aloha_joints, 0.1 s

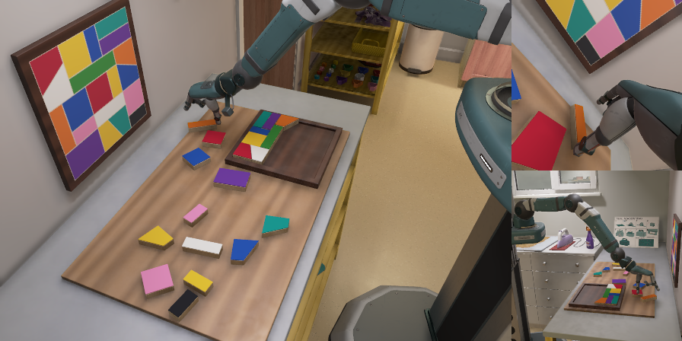R joints 31 77 66 -15 -16, 695 -382 67, 14 -28 -95, 92 -31 23, 61, tips 15 -6 124, 15 96 127, 7 43 74. Torso joints 763. Base. Camera 492 621 746, 3 -75 -66, -100 -5 0
[0.549, 1.351, 1.151, -0.262, -0.271, 0.64, 0.015, -0.006, 0.124, 0.015, 0.096, 0.127, 0.007, 0.043, 0.074, 0.763, 0.000, 0.000, 0.000]

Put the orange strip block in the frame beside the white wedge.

[0.534, 1.358, 1.145, -0.262, -0.527, 0.64, 0.015, -0.006, 0.124, 0.015, 0.100, 0.125, 0.007, 0.043, 0.075, 0.763, 0.000, 0.000, 0.000]
